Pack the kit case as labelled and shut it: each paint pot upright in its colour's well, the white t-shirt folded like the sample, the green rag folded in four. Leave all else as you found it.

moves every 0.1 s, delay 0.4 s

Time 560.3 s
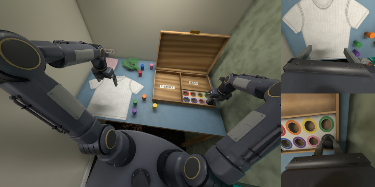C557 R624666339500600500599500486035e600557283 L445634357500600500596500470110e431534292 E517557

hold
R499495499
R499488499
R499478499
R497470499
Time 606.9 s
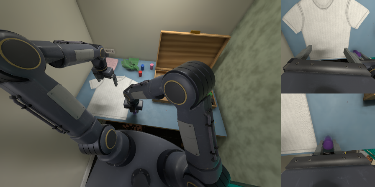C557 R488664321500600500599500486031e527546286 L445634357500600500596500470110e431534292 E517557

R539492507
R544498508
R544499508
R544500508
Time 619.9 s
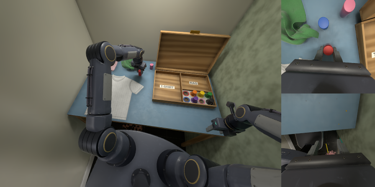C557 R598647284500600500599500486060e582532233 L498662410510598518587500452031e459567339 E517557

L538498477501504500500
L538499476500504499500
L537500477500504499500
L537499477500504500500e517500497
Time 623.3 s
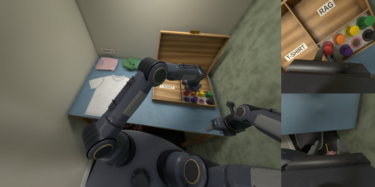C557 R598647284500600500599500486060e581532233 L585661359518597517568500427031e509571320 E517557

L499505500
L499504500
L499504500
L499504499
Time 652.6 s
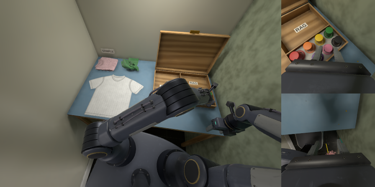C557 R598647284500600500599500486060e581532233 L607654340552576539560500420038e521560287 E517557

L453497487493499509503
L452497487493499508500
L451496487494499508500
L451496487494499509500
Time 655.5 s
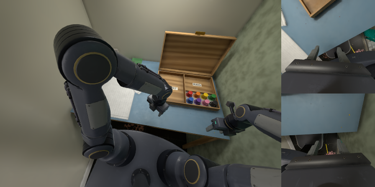C557 R598647285500600500599500486060e582532232 L520647313500600500568500427061e474531291 E517557

B501521575
B501522578
B501522575
B501521575
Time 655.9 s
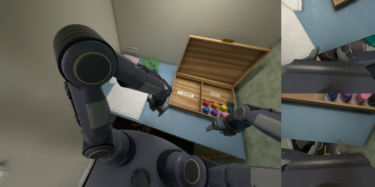C557 R598647284500600500599500486060e582532233 L520648313500600500568500427061e473531290 E517557

B501519569
B501518563
B501515553
B501512543
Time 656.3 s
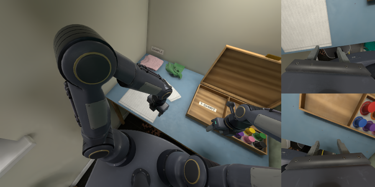C557 R598647284500600500599500486060e582532233 L521647313500600500568500427061e473531290 E517557

B500509532
B500505519
hold
hold
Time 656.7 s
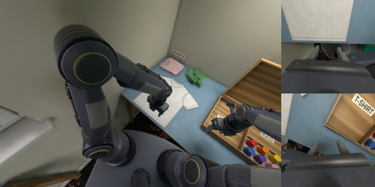C557 R598647284500600500599500486060e583532231 L521647313500600500568500427061e474531290 E517557

hold
hold
hold
E488500
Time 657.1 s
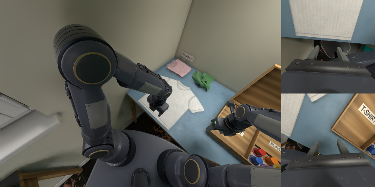C557 R598647284500600500599500486060e582532233 L521647313500600500568500427061e473531290 E517557

E461500
E428500
E402500
E395500
E410500
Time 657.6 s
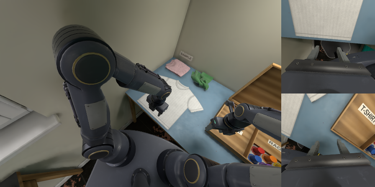C557 R596647289500600500600500490060e582532237 L517647314500600500572500430061e470531289 E514557

E442500
hold
hold
hold
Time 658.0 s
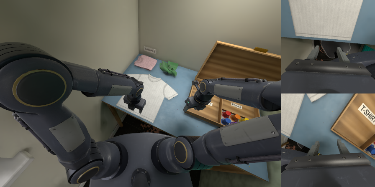C557 R565647323500600500595500531060e572532270 L482647315500600500593500464061e449531273 E491557

hold
hold
hold
R498500503500502500500 L502501499500500500497
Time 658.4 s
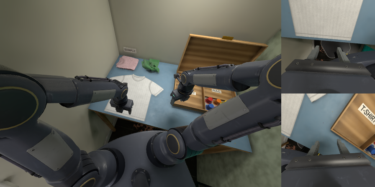C557 R555647329500600500591500540060e568532277 L474647313500600500597500474061e446531268 E485557

R495501508500504500497 L505503499
R492503515500507500500 L511505499
R489505522500511500500 L516507499
R485507529500515500500 L520510498500500500496
R483507534501516500500 L521512498
R482507535501517500496 L522512499500500500496
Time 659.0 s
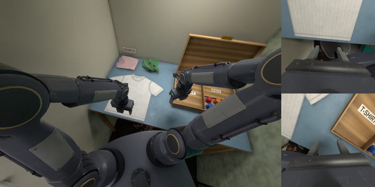C557 R553648333500600500594500535060e567532282 L476649313500600500597500474058e448532269 E485557

R482507534501517500500 L523512499
R483507533501516500496 L523512498500501499496
R483508535500517500500 L523512498
R483509534500517500496 L521512498500500500496
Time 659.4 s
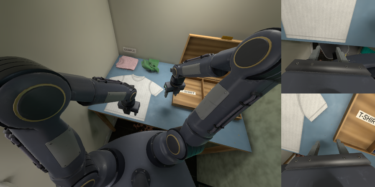C557 R548651345500600500599500515053e563534293 L484653312499600500597501474050e453533272 E485557

R484510531501516500500 L520513499
R487517525501513500496 L517517498501500499496
R491525518501508500500 L512520499
R495530509501504500500 L506521499500500500496
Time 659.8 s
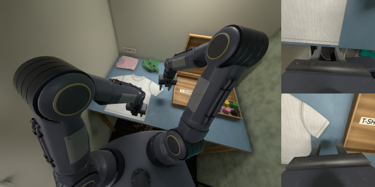C557 R540655360500600499600500490045e555538307 L494659312500600500596500473042e462537276 E485557

R498528502 L502519499
R500520499 L500514499
R500511499 L499508499
R499505498 L499503499
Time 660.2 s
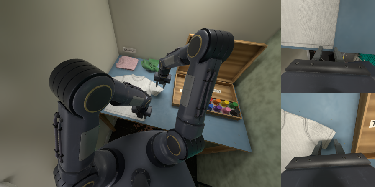C557 R535664370500600500597500474041e548545318 L501666312500600500596500473034e470541280 E485557

R499501499
hold
hold
hold
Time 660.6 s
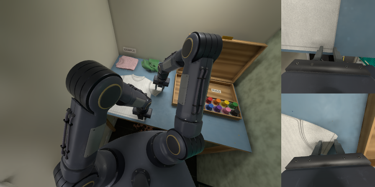C557 R535672370500600500596500473041e546550324 L501672312500600500596500474034e474545283 E485557

hold
hold
R499498499
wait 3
R499500499 L499501499
R498501499 L497502500
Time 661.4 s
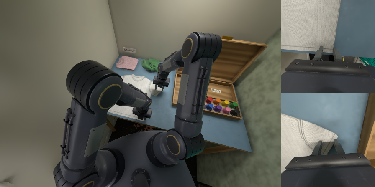C557 R535672370500600500596500473041e546550324 L501672312500600500596500474034e474545284 E485557

R497502500 L496502500
R498502500 L497502499
R499502499 L499502499
R500502498 L499502499
R500502499 L499502499
R500501499 L499502499500500500497
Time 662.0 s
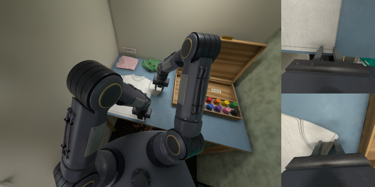C557 R535673370500600500596500473041e545551325 L500673312500600500596500474034e474546284 E485557

R499501499500500500497 L500502499
R499502499 L500502499
R499502499 L499503499
R500502499500500500509
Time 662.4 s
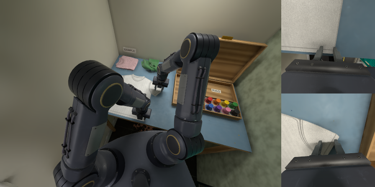C557 R535674371500600500596500473041e545551326 L500674312500600500596500474034e475546285 E485557

R499502499500500500493 L499502499500500499494
R497502500 L498502499
R496502500500500500492 L498502499500500500494
R495501500 L497502500
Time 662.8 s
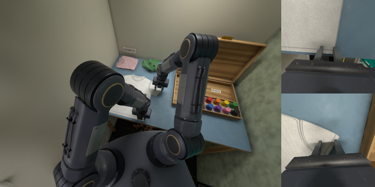C557 R535674371500600500596500473038e545552326 L500674312500600500596500474031e475547285 E485557

R496501499500500500492 L497502500500500500495
R496502499 L496502500
R496501499500500500492 L496502499500500499495
R495501500 L496502499
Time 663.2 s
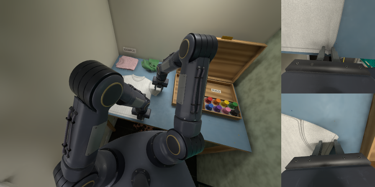C557 R534674371500600500596500473030e544552326 L500674312500600500596500474020e475547285 E485557

R495502500500500501493 L496502499500500500497
R495502500 L496502500
R496501499500500500497 L496502500500500500497
R495501500 L496502500
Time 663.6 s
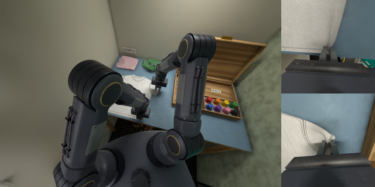C557 R533674371501600500596500474016e544552327 L499674313500600500596500474010e474546286 E485557

R496502500500500500497 L496502499
hold
hold
hold
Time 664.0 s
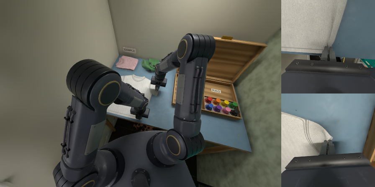C557 R531674372500600500596500473004e543552327 L497674313500600500596500474004e472546286 E485557

R499501499
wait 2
R497496499 L498499499
R496491499 L497497499
R495486500 L497496499
R495484500 L498494499
R492482501500500499500 L497493500
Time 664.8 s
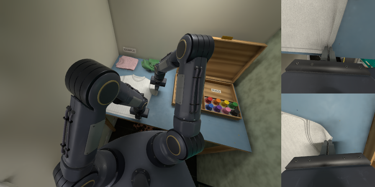C557 R530674372500600500596500473003e542552327 L497674313500600500596500474004e472546286 E485557

R490482502 L496492500500500499500
R487481503499500496500 L495492500499500496500
R485482503498500494500 L494492500498500494500
R481482504498500493500 L492493501498500493500
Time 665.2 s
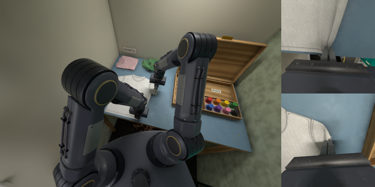C557 R528669372500600500596500473003e542549323 L496672313500600500596500474004e471545285 E485557

R479483504498500493500 L492493501498500493500
R477485505498500493500 L491493501498500493500
R476488505498500493500 L491494501498500493500
R474490506498499492500 L490495502498500492500
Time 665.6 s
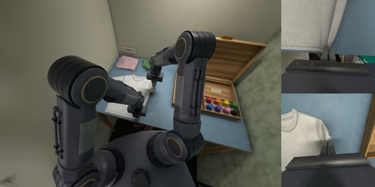C557 R523661374506600498596494473003e536547321 L494669314506600498596494474004e462543286 E485557

R472493506498499492500 L490496502498500492500
R472497507498500493500 L490497502498500492500
R473500506498500493500 L490498502498500492500
R474503506498500492500 L490499502498500492500
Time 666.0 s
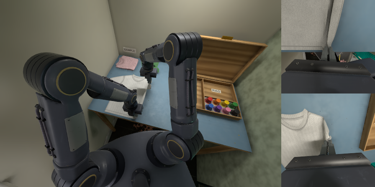C557 R514656376515599495595484473003e529549322 L491667314515599496595484474004e453542288 E485557

R475505506499500492500 L490500501498500493500
R478509505499500493500 L491502501498500493500
R480511504498500494500 L492503501498500493500
R482514504498500493500 L493504501498500493500
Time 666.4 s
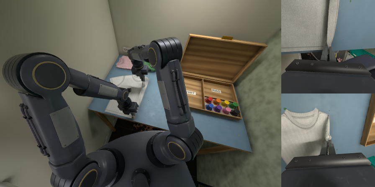C557 R501654379528596492592471475003e513558325 L486666316528596492592471475004e436544291 E485557

R485514504498500494500 L495504501499500493500
R488515503499500494500 L496504501499500494500
R490515502499500494500 L496504500498500495500
R492515501499500495500 L497505500498500495500
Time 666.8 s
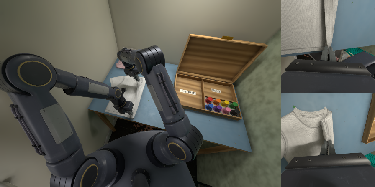C557 R493658382536593490589462475003e506566328 L483666317537593490589462476004e428547293 E485557

R495514501499500496500 L498505500499500496500
R497512500 L499504500500500497500
R498510500 L500504499500500499500
R499506500
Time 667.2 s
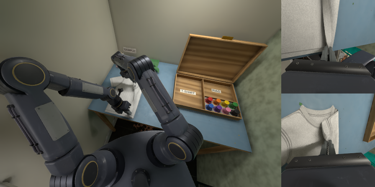C557 R486665383546588487585452477003e497581331 L480669317545588487585453477004e418554296 E485557

R500502499
hold
hold
L500500500
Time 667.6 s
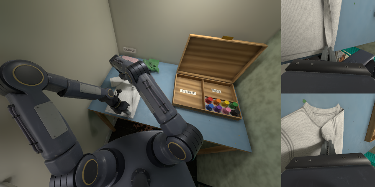C557 R485670384548587487583450477003e495586332 L480671317548587487583450477004e416556297 E485557

hold
hold
hold
R501500499
R502500499
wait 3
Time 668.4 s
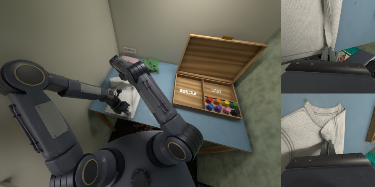C557 R485670384548587487584450477003e495586332 L480671318548587487584450477004e416556297 E485557

hold
R500498499500500500510 L500498499500500500510
R500497499500500500523 L501497499500500500522
R501496499 L501497499
R501496499500500500527 L501497499500500500526
R501497499 L500496499
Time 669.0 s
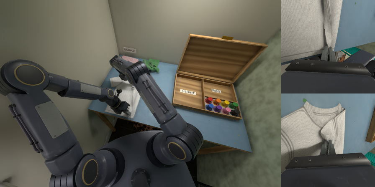C557 R485671384548587487584450477003e495586332 L480671318548587487584450477004e416556297 E485557

R500497499
L501498499
hold
hold
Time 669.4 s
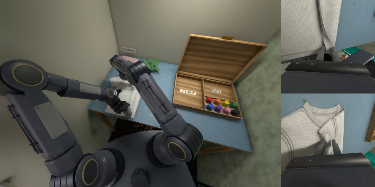C557 R485669384548587487584450477030e495585331 L480670317548587487584450477029e416555296 E485557

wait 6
R501500499500500501500 L500500500500500501500
R502500498501500503508 L501501500501500503506
R504501496502500506500 L503502500502500506500
R504502494502500508516 L503503499502500508512
